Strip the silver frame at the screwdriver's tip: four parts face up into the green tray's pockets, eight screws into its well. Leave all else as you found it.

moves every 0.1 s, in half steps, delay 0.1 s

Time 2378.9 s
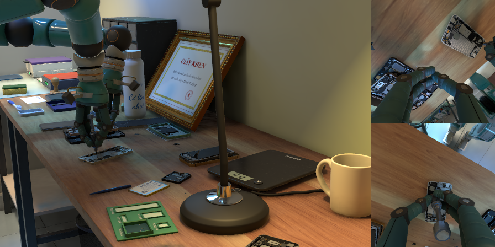C514 R442585545500600500417500555003t500491645i512509646m488513645e445494478 L442583586480595477467471410000t500506645i512496646m488497646e382523619

hold
hold
hold
hold
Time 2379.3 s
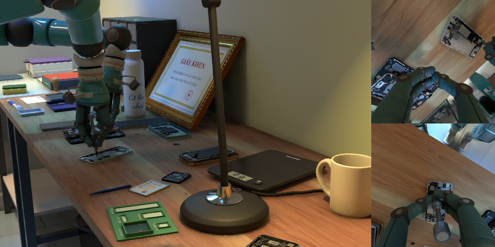C514 R442585545500600500416500554003t500491645i512509646m488513645e445494478 L442583586480595477467471410000t500506645i512496646m488497646e382523619

hold
hold
hold
hold
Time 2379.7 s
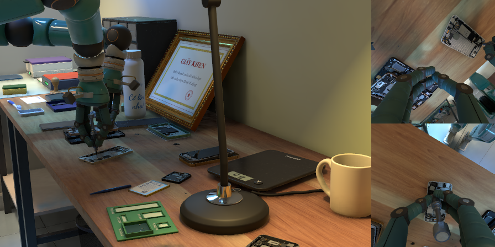C514 R442585545500600500416500554003t500491645i512509646m488513645e445494478 L442583586480595477467471410000t500506645i512496646m488497646e382523619

hold
hold
hold
R500506500498468500500
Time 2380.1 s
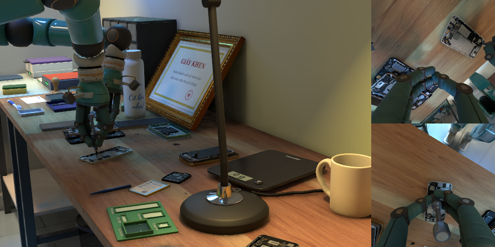C514 R442585545500600500416500554003t500491645i512509646m488513645e445494478 L442583586480595477467471410000t500506645i512496646m488497646e382523619

R500504500498436500500
R502504500500414500500e504508497
R502506500500402500500
R502506502498394500500
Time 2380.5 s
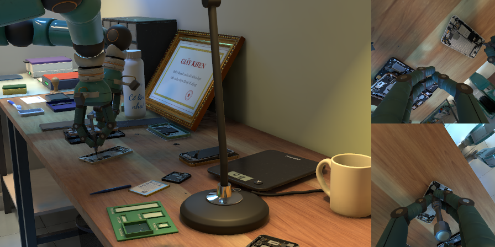C514 R443585546500600500400500500003t500491645i512509646m488513645e445496477 L443582586480595477467471410000t500506645i512496646m488497646e382523619

R500504502498394500500e502510502
R500504502498394500500
R498504502498394500500
R498504502500392500500e502510500
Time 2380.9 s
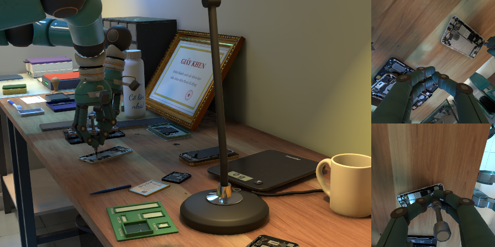C514 R443585546500600500422500437003t500491645i512509646m488513645e445497477 L442583586480595477467471410000t500506645i512496646m488497646e382523619

R498504502500400500500
R498504500500436500500
hold
R500504500
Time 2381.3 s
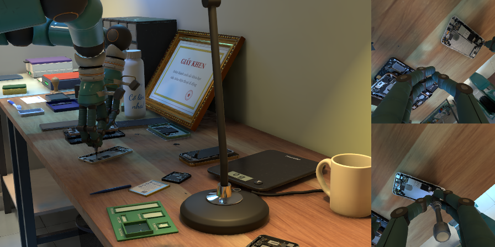C514 R443585547500600500469500405003t500491645i512509646m488513645e446499477 L442583586480595477467471410000t500506645i512496646m488497646e382523619

R500504500498500500500
hold
hold
hold
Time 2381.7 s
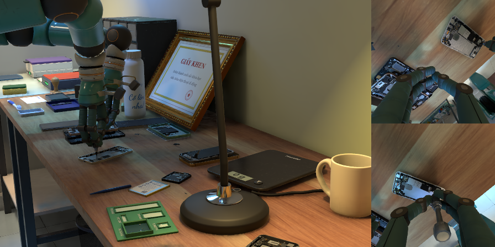C514 R443585547500600500469500405003t500491645i512509646m488513645e446499477 L442583586480595477467471410000t500506645i512496646m488497646e382523619

hold
hold
hold
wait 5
R500500500
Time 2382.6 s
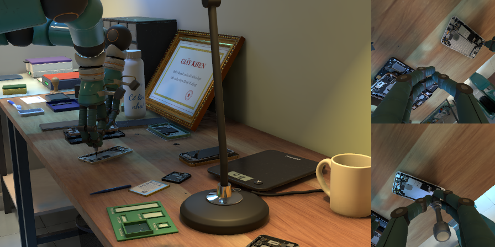C514 R443585547500600500469500405003t500491645i512509646m488513645e446499477 L442583586480595477467471410000t500506645i512496646m488497646e382523619

R500496500
R500496500
R500496500t500515493i500494498m500481492
Rt500514493i500495498m500482492
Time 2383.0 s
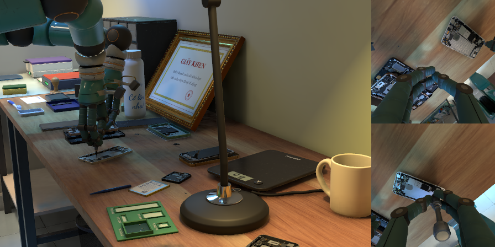C514 R443585547500600499469499405003t500491645i512509646m488513646e446499477 L443583586480595477467471410000t500506645i512496646m488497646e382523619

R500500502
hold
R500504502
hold
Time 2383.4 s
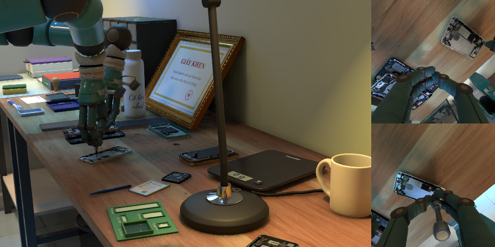C514 R443585547500600499469499405004t500490645i512509646m488513646e446499478 L443583586480595477467471410000t500506645i512496646m488497646e382523619

R500504500
R500504500
R500506500
Rt500516492i500493497m500481491
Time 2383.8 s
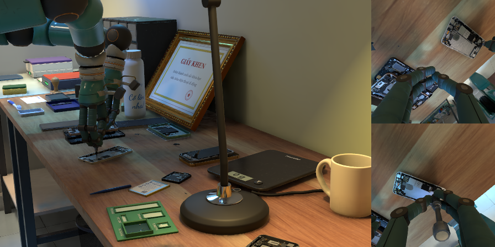C514 R443585547500600500469500405004t500490645i512509646m488513646e446499478 L442583586480595477467471410000t500506645i512496646m488497646e382523619

Rt500518490i500491496m500479490
Rt500521489i500489495m500478489
hold
Rt500520489
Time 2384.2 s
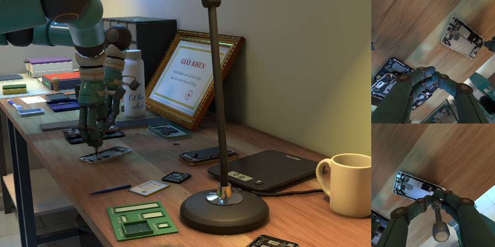C514 R443585547500600500469500405003t500491645i512509646m488513645e446500478 L442583586480595477467471410000t500506645i512496646m488497646e382523619

hold
hold
hold
hold
hold
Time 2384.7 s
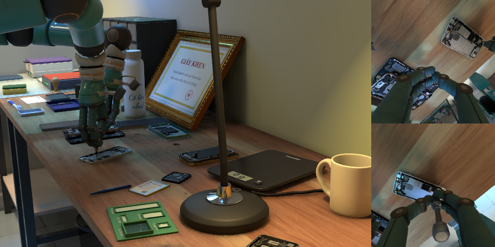C514 R443585547500600500469500405003t500491645i512509646m488513645e446500478 L442583586480595477467471410000t500506645i512496646m488497646e382523619

hold
hold
hold
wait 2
R500502498
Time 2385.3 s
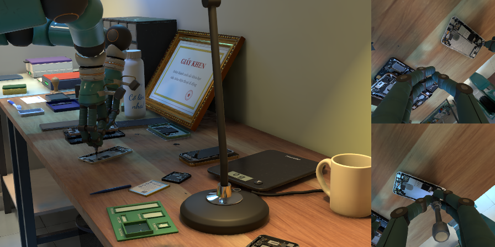C514 R443585547500600500469500405003t500491645i512509646m488513645e446500478 L442583586480595477467471410000t500506645i512496646m488497646e382523619

R500500498
R500498500
R500496500t500515493i500494498m500482492
R500492500t500514493i500495498
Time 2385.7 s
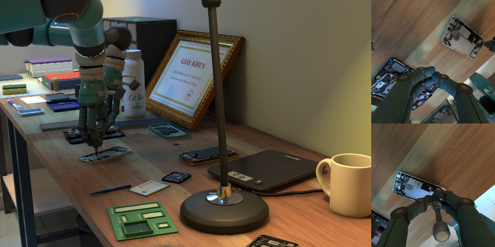C514 R443585547500600499469499405003t500491645i512509646m488513645e446500478 L443583586480595477467471410000t500506645i512496646m488497646e382523619

R500488500
R500486500500506500500m500483492e497484496
R500492500500542500500e498488498
R502498498500580500500e498490500
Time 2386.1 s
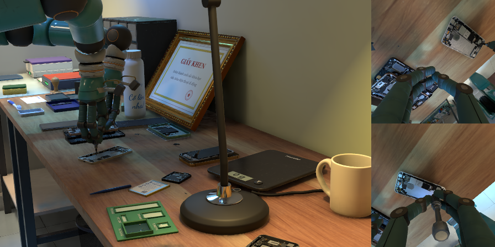C514 R443583547500600500467500406004t500490645i512509646m488513645e446498477 L443583586480595477467471410000t500506645i512496646m488497646e382523619

R502500498502598500500
R500500498502602500500t500517492i500493497m500481492e498488500
R499500496500602500500t500519490i500491496m500480490
R497498496500602500500t500521489i500489496m500478490
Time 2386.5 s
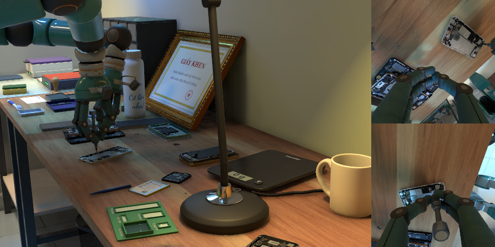C514 R443583546500600500412500453004t500490645i512509646m488513645e445495477 L443583586480595477467471410000t500506645i512496646m488497646e382523619

R497500496500602500500e496490503
R498500498500604500500
R498500500502604500500i500490495m500478489e495484507
R498500498502602500500
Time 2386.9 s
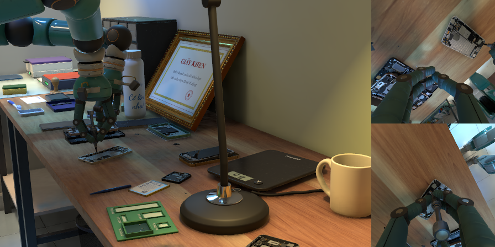C514 R442583546500600499402500517003t500491645i512509646m488513645e445494478 L443583586480595477467471410000t500506645i512496646m488497646e382523619

R496498501502602502500
R496502499500602502500e495486507
R498500500500602500500
R498498502500602500500
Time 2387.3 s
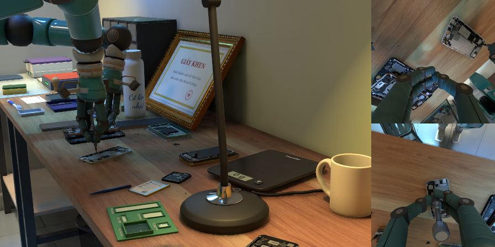C514 R442583546500600500448500585003t500491645i512509646m488513645e443490479 L443583586480595477467471410000t500506645i512496646m488497646e382522618

R496500503500604500500e495490509
R498500502502596500500
R498498502502560500500
R500498500
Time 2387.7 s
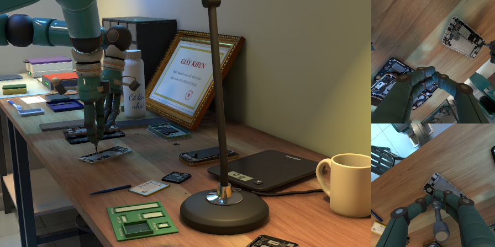C514 R441583546500600500515500599003t500491645i512509646m488513645e443488480 L442583586480595477467471410000t500506645i512496646m488497646e382523619

R500500500500504500500t500518491i500492497m500480491
Rt500514493i500495498m500483492
hold
hold
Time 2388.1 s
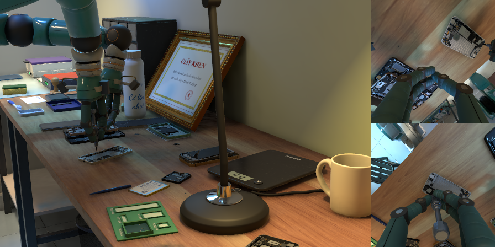C514 R441583546500600500520500598004t500490645i512509646m488513645e443488480 L443583586480595477467471410000t500506645i512496646m488497646e382523619

hold
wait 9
R500500500500544500500e495490509
R500500502500588500500
R499498506502606500500t500516492i500494497m500482492e490480516
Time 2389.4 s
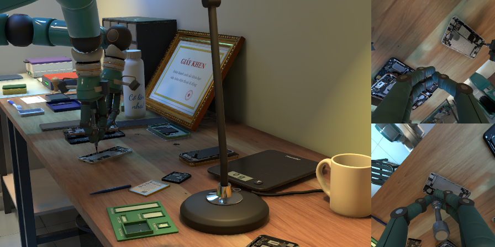C514 R441583546500600500540500591004t500490645i512509646m488513645e442487482 L443583586480595477467471410000t500506645i512496646m488497646e382523619

R499500504500606502500t500518491i500492496m500480491
R501498504502606502500t500520490i500490496m500479490e490482514
R502502502502606500500t500521489i500490496m500478490
R502500502500606500500
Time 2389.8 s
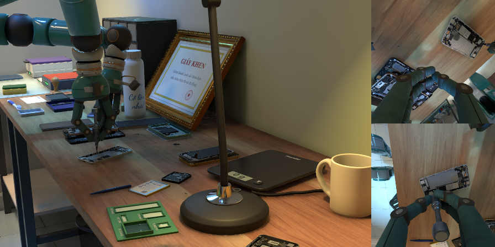C514 R441583547499600500589501545003t500490645i512509646m488513645e440484484 L443583586480595477467471410000t500506645i512496646m488497646e382523619

R502498502500608500500e487478518
R503498504502608500500
R502498502502606500500
R502500500500606502500e495494507
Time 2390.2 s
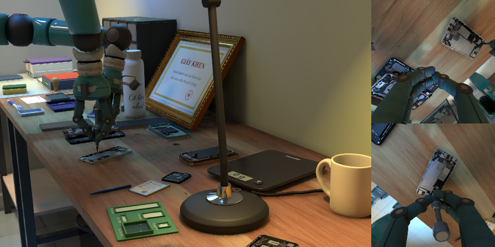C514 R442583548500600500591500460003t500491645i512509646m488513646e437479488 L443583586480595477467471410000t500506645i512496646m488497646e382523619

R504502499500600500500
R502506498500564500500
R498508498
R497512496t500518490i500491496m500479490
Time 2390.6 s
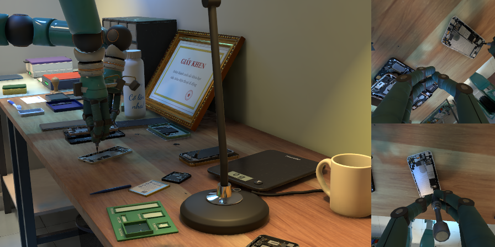C514 R442583547500600500555500416003t500491645i512509646m488513646e437478489 L443583586480595477467471410000t500506645i512496646m488497646e382523619

R500510498t500514493i500495498m500482492
R500506500
R500504500
R500504500
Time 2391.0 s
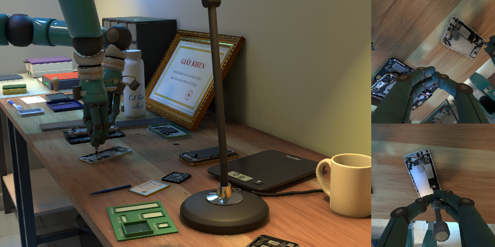C514 R442585547500600499555500416004t500490645i512509646m488513646e437479489 L443583586480595477467471410000t500506645i512496646m488497646e382523619

R500504500
hold
Rt500516492i500493497m500481491
Rt500519490i500491496m500479490
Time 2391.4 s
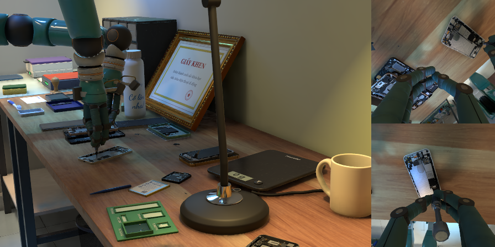C514 R442585547500600500555500416004t500490645i512509646m488513646e437479489 L442583586480595477467471410000t500506645i512496646m488497646e382523619

Rt500521489i500489495m500478489
hold
hold
Ri500490496
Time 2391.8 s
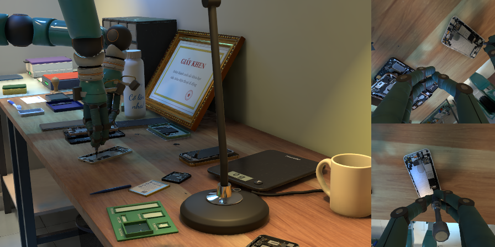C514 R442585547500600500555500416003t500491645i512509646m488513645e437479489 L442583586480595477467471410000t500506645i512496646m488497646e382523619

hold
hold
hold
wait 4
R500498500
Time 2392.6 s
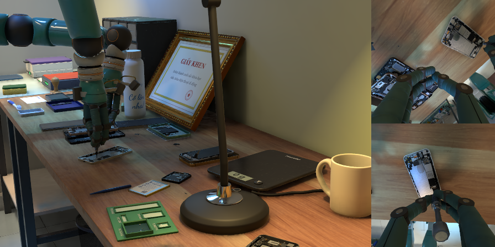C514 R442585547500600500555500416003t500491645i512509646m488513645e437479489 L442583586480595477467471410000t500506645i512496646m488497646e382523619

R500494500
R500494500t500518491i500492497m500480491
Rt500514493i500495498m500483492
R500500500
